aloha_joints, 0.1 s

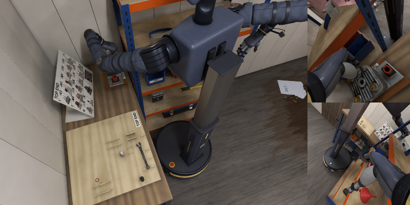R joints 72 143 -118 115 124 -70 -132, 17 -467 242, 0 0 -100, 13 99 0, 96, tips 15 -12 123, 21 106 124, 4 106 125, -13 107 122, -28 104 102. L joints 56 26 -47 49 86 -97 -105, 574 226 191, 1 0 -100, 46 89 0, 0, tips 22 -40 123, 17 -54 125, 7 -45 63, -10 -43 56, -23 -42 51. Torso joints 932. Base. Camera -420 559 1135, 47 -30 -83, -58 -81 -4
[0.971, 0.459, -0.812, 0.848, 1.506, -1.695, -1.830, 0.00, 0.022, -0.040, 0.123, 0.017, -0.054, 0.125, 0.007, -0.045, 0.063, -0.010, -0.043, 0.056, -0.023, -0.042, 0.051, 1.256, 2.495, -2.058, 2.012, 2.157, -1.217, -2.304, 1.00, 0.015, -0.012, 0.123, 0.021, 0.106, 0.124, 0.004, 0.106, 0.125, -0.013, 0.107, 0.122, -0.028, 0.104, 0.102, 0.932, 0.000, 0.000, 0.000]

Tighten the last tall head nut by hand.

[0.968, 0.461, -0.813, 0.849, 1.506, -1.697, -1.826, 0.00, 0.016, -0.036, 0.122, 0.017, -0.057, 0.123, 0.006, -0.043, 0.071, -0.010, -0.042, 0.062, -0.022, -0.041, 0.055, 1.256, 2.497, -2.058, 2.014, 2.156, -1.217, -2.305, 1.00, 0.015, -0.012, 0.123, 0.021, 0.106, 0.124, 0.004, 0.106, 0.125, -0.013, 0.107, 0.122, -0.028, 0.104, 0.102, 0.932, 0.000, 0.000, 0.000]
